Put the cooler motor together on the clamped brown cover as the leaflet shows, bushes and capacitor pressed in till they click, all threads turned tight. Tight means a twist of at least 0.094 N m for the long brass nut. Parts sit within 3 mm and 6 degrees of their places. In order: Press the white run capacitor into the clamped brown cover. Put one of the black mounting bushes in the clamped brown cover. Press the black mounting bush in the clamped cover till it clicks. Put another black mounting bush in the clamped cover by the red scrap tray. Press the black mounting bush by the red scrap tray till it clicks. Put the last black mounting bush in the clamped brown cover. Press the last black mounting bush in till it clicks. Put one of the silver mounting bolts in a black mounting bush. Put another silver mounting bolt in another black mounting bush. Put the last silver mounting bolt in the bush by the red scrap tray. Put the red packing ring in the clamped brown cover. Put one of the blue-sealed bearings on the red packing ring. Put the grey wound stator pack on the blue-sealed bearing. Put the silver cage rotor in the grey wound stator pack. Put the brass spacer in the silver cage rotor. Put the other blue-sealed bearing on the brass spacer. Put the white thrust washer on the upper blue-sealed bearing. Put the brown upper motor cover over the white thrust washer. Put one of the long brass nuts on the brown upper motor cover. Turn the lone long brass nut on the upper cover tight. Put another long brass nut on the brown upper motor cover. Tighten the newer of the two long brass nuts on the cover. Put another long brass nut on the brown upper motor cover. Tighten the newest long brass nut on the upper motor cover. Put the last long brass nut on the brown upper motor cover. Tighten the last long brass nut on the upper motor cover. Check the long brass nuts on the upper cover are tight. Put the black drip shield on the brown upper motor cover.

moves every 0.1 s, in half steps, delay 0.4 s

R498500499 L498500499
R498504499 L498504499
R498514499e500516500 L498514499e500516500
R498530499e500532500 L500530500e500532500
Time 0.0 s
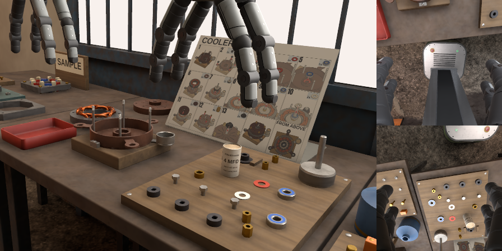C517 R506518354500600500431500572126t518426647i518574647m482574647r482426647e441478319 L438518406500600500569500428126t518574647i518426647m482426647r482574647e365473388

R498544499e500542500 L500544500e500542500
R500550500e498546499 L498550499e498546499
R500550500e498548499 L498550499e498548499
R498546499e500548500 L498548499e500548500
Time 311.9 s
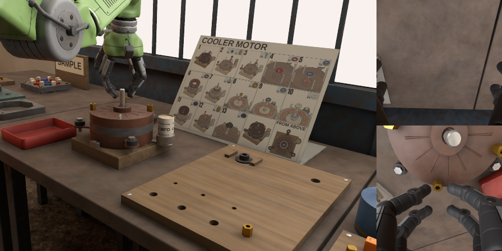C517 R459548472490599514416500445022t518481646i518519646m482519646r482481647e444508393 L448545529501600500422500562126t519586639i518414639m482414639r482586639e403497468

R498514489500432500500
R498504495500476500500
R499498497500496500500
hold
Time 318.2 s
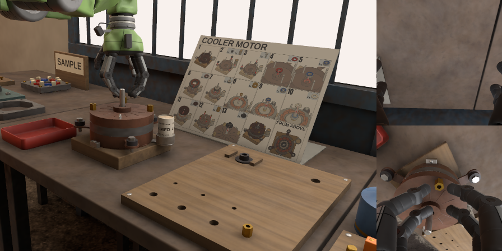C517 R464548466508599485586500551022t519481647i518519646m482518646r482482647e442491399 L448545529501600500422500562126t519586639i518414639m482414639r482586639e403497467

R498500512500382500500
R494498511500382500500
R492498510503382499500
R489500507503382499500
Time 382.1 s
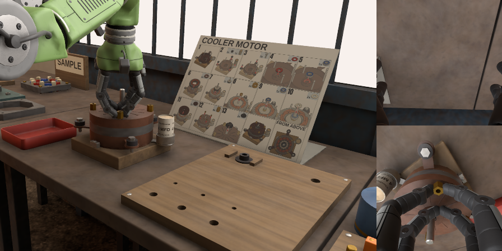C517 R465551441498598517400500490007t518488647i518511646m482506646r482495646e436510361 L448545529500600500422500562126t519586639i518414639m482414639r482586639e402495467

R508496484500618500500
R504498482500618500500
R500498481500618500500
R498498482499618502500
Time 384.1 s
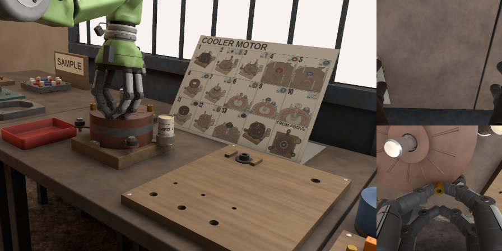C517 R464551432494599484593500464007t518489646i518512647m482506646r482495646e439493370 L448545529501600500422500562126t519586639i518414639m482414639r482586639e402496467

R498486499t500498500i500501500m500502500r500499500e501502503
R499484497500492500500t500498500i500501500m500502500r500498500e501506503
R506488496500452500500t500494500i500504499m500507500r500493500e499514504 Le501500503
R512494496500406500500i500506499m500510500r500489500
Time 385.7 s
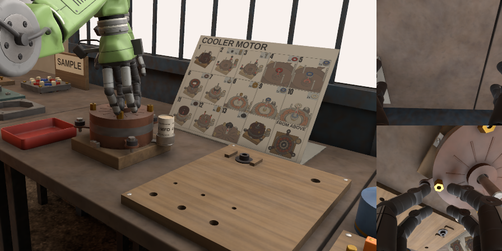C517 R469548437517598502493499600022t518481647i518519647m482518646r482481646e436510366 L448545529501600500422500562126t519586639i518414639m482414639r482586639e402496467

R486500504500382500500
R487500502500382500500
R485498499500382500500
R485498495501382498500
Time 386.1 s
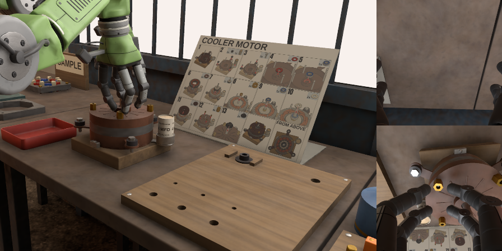C517 R467548440509598516413500549022t518481647i518519647m482518646r482481646e436516363 L448545529501600500422500562126t519586639i518414639m482414639r482586639e402496467

R486500491501382498500
R489500490500382500500e509478516 Le502502501
R491500488498382499500
R493500485501382498500
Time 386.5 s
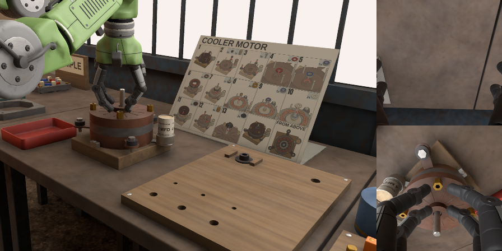C517 R463548440494598517407500464022t518481647i518519647m482518646r482481646e438516365 L448545529501600500422500562126t519586639i518414639m482414639r482586639e402496467

R495510483500382500500
R497518484500392500500
R498514489500432500500
R500504494500474500500
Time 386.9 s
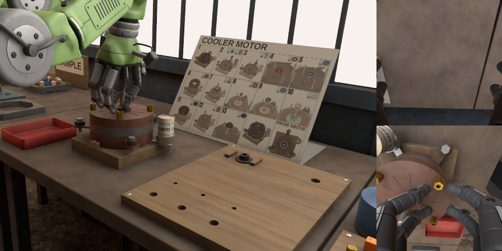C517 R461548437484599506469501405022t518481647i518519647m482518646r482481646e440513368 L448545529501600500422500562126t519586639i518414639m482414639r482586639e403496468

hold
hold
hold
hold
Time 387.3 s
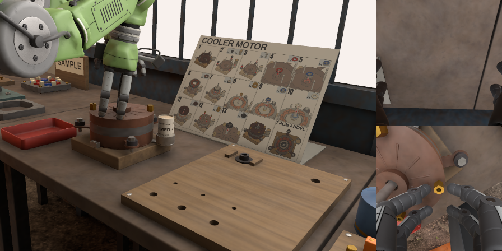C517 R461551435483598497521500402022t518481647i518519647m482518646r482481646e440511370 L448545529501600500422500562126t519586639i518414639m482414639r482586639e403496468

Rt500505500i500495500m500496500r500505500
R499500497
Rt500505500i500495500m500496500r500505500
Rt500505500i500495500m500496500r500505500
Rt501500500i500495500m500496500r500505500
Ri500499500m500496500r500505500
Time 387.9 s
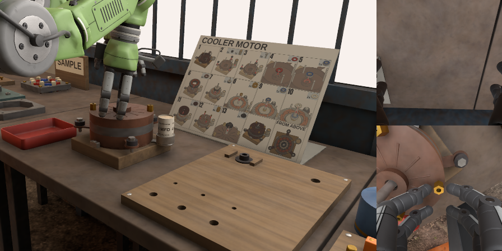C517 R461551435483598496521500402017t518484647i518517647m482517646r482483647e441510370 L448545529501600500422500562126t519586639i518414639m482414639r482586639e403496468

Rm500496500r500505500
Rm500496500r500505500
Rm500496500r500505500
R500500500500508500500m500496500r500503500e499496497
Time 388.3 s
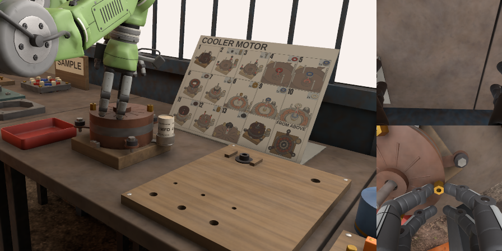C517 R461551435483598496521500402011t519486647i518513647m482512646r482490647e440510370 L448545529501600500422500562126t519586639i518414639m482414639r482586639e403496468

R499500504500548500500t499502499i500497499m500499499r500502499
R499498510500590500500t499507497i500489496m500492496r500509495
R502498511501610498500t500511495i500482492m500485492r500516491
R504498512503614499500t500514494i500479490m500481490r500519489
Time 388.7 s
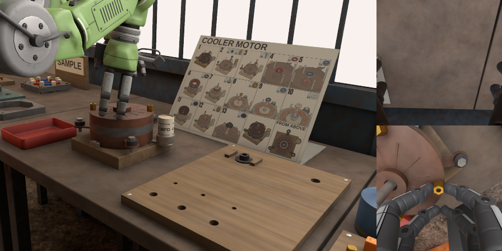C517 R461551435483598497520500402012t519485647i518513647m482508647r482494647e440510370 L448545529501600500422500562126t519586639i518414639m482414639r482586639e403496468

R507498509502614501500m500482491r500518490
R510498508502614501500
R513498505500614500500i500481491
R512498502500614500500
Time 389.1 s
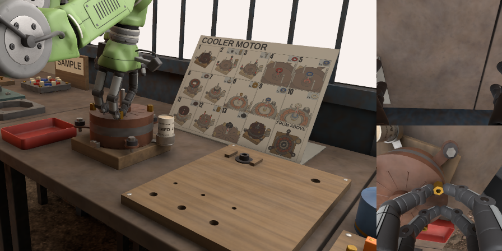C517 R461551438485599507456500410008t518487646i518512647m482507646r482496646e439510367 L448545529501600500422500562126t519586639i518414639m482414639r482586639e402496467

R513498498500614500500
R513498494500614500500
R512498491500612500500
R510498489500614500500
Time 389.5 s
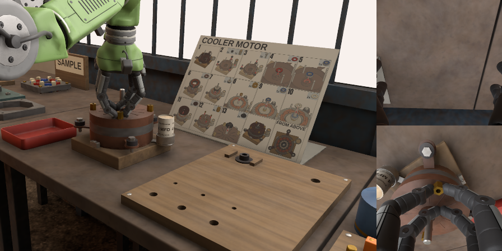C517 R464551440495598517403500474008t518487646i518511646m482507645r482496645e437510362 L448545529501600500422501562126t519586639i518414639m482414639r482586639e402496467

R507498486500614500500
R505498485500614500500
R503498484500614500500
R500498483499614502500
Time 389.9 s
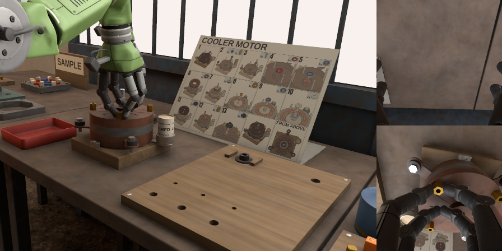C517 R468551440509598515417500555008t518487646i518511646m482507645r482496645e435508360 L448545529500600500422500562126t519586639i518414639m482414639r482586639e402496467

R496498482499614502500
R493498483500614500500
R491498484500614500500
R488498487501606503500e507474522 Le502502501
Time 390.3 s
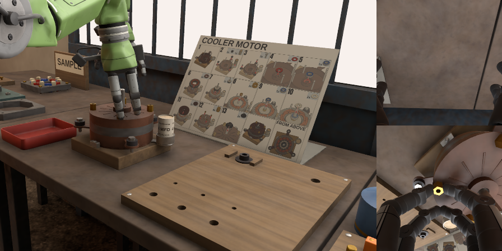C517 R470551437518598503487499599008t518487646i518511646m482507645r482496645e435504362 L448545529500600500422500562126t519586639i518414639m482414639r482586639e402496467

R490498492501568503500i499481490
Ri499480490
Ri499480490
R496498499i498480490
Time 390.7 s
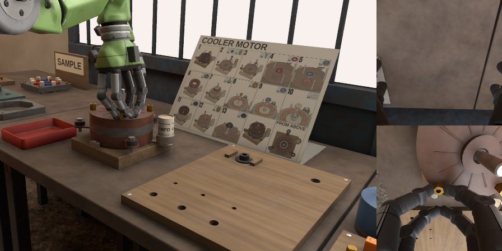C517 R468551433513598488572499569008t518488646i518511647m482507645r482496645e437496367 L448545529501600500422500562126t519586639i518414639m482414639r482586639e402496467

Rt501510496i499485493m500487494r500514493
R496498499500500500500t500503499i500495498m500495498r500505498
R496496499t500499500i500501500m500501500r500499500
R496494499499500502500t500499500i500501500m500501500r500499500
R496492499t500498500i500501500m500502500r500498500
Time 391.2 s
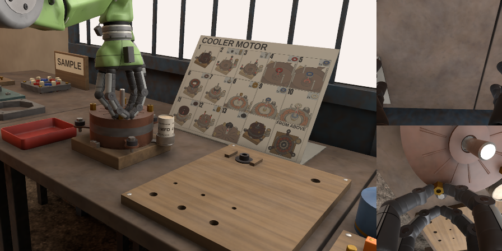C517 R468552433511599487580499561008t518488646i518511646m482507645r482496646e437495368 L448545529500600500422500562126t519586639i518414639m482414639r482586639e402496467

R499486497t500498500i500501500m500502500r500498500e501502503
R499484497500492500500t500494500i500505500m500507500r500493500
R504488501500454500500t500496500i500505499m500508500r500489500
R506496506500412500500t500498500m500507500r500490500
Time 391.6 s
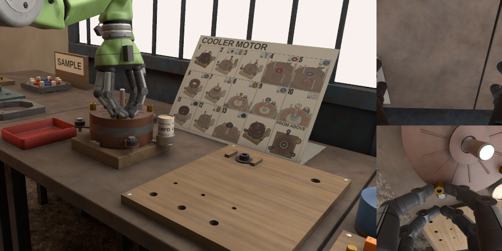C517 R468551433510599487580500560012t518486646i518514647m482509646r482494646e437495368 L448545529501600500422500562126t519586639i518414639m482414639r482586639e402496468

R506500508500394500500m500505501
R505500510501390498500
R502498511501388498500
R499498510498388499500
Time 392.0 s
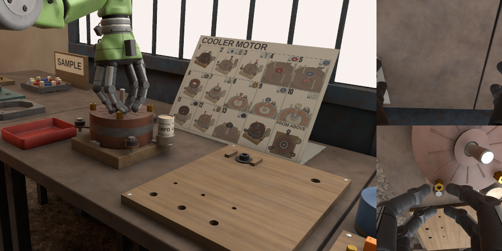C517 R468548434514599491556500583022t518481646i518519646m482516646r482485646e437497367 L448545529501600500422500562126t519586639i518414639m482414639r482586639e403497468

R496500511498390499500r500499500
R492500510500390500500
R491498507500390500500
R490498505501390498500
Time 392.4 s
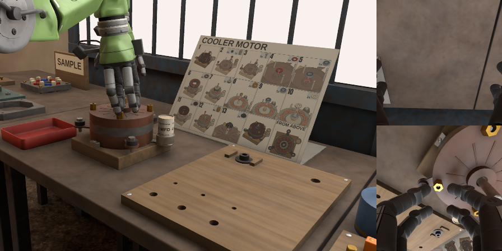C517 R469548437517598503487499599022t518481646i518520646m482519647r482482646e436502364 L448545529501600500422500562126t519586639i518414639m482414639r482586639e403497468

R488500504501390498500
R487500502500388500500
R485498499500388500500
R486500497500390500500
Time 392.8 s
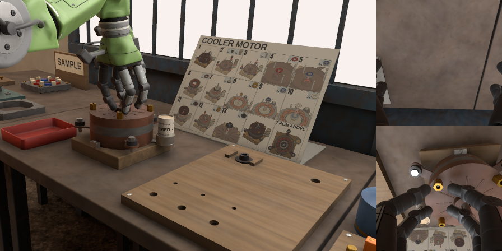C517 R467548440510598514419500558022t518481646i518520646m482519647r482481646e435507361 L448545529501600500422500562126t519586639i518414639m482414639r482586639e403497468

R487510493500390500500
R488520492500398500500
R492514493500436500500
R497504497500476500500
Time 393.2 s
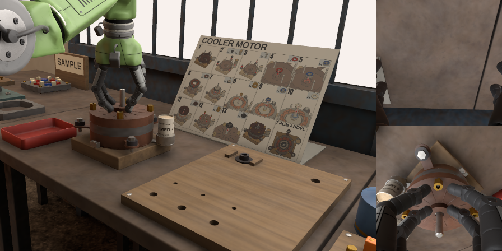C517 R464548440497598518402500479022t518481646i518520646m482519647r482481646e436509361 L448545529501600500422500562126t519586639i518414639m482414639r482586639e403497468

hold
R499498497
hold
Re501518503
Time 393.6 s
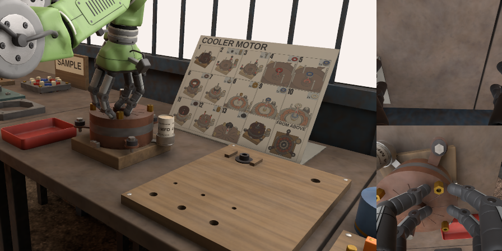C517 R462551439487598512431500428022t518481646i518520646m482519647r482481646e438510364 L448545529501600500422500562126t519586639i518414639m482414639r482586639e403497468

hold
hold
Rt500505500i500496500m500495499r500504500
Rm500495499
Rt500505500i500496500m500495500
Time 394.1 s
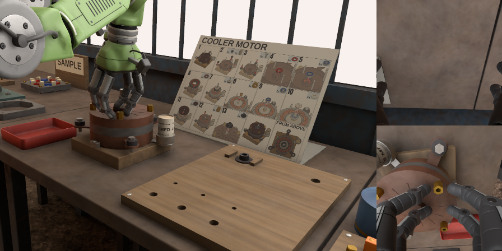C517 R462551439487598512431500428022t518481646i518520646m482519647r482481646e438511364 L448545529501600500422500562126t519586639i518414639m482414639r482586639e403497468

Rt500505500i500496500m500496500r500504500
Rt501500500i500496500m500496500r500504500
Rt500499500i500496500m500495500r500504500
Ri500496500m500496500r500504500
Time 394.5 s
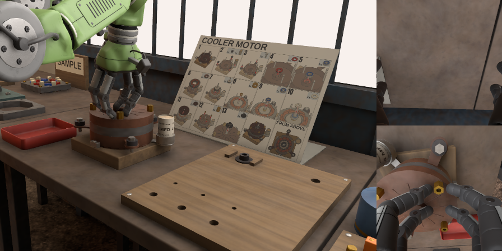C517 R462551439488598512431500428016t518485646i518517646m482516646r482483646e438511364 L448545529501600500422500562126t519586639i518414639m482414639r482586639e403497468

Ri500501500m500496500r500504500
Rm500495500r500504500
Rr500504500
Rm500497500r500504500
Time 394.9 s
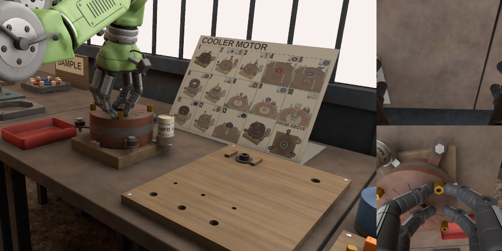C517 R462551439488598512431500428011t518486647i518513647m482510646r482488646e438511364 L448545529501600500422500562126t519586639i518414639m482414639r482586639e403497468

Rt500506498i500493497m500493497r500506497
Rt500518492i500476488m500477486r500522487
Rt500527485i500463478m500464474r500535475
R503498499500520500500t500529482i500461473m500461469r500538471
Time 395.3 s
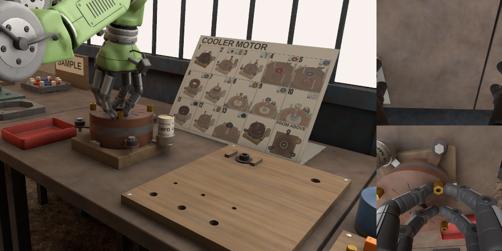C517 R462551439488598512431500428013t518485647i518514647m482506647r482492647e438511364 L448545529501600500422500562126t519586639i518414639m482414639r482586639e403497468

R506498502500558500500i500462474m500462470e496506492
R509498503500582500500
R510498501500590500500t501528483r500537472
R509498499501572498500
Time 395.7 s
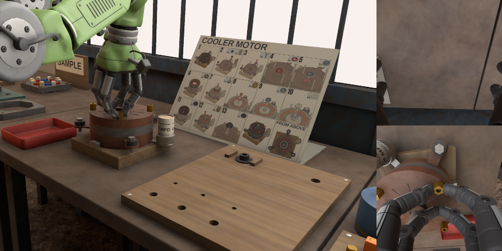C517 R462551440488598513427500432006t518489646i518511645m482504645r482494645e438511364 L448545529501600500422500562126t519586639i518414639m482414639r482586639e403497468

R505498498501536498500
hold
hold
hold
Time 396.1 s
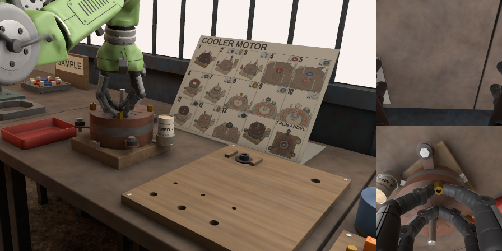C517 R464552441496598517402500480006t518489645i518511645m482504645r482495645e437512362 L448545529501600500422500562126t519586639i518414639m482414639r482586639e403497468

hold
hold
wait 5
R503498497500528500500
R508498496500554500500
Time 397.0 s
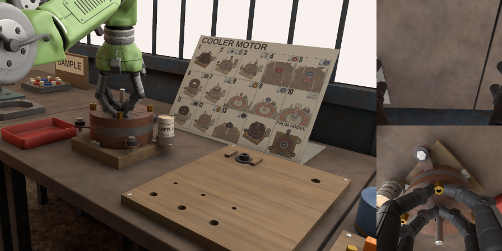C517 R465552441498598518401501488006t519489645i518511645m482504645r482495645e436511361 L448545529501600500422500562126t519586639i518414639m482414639r482586639e403497468

R508498494500564500500
R506498494500560500500
R504498495500538500500
R501498496500514500500
hold
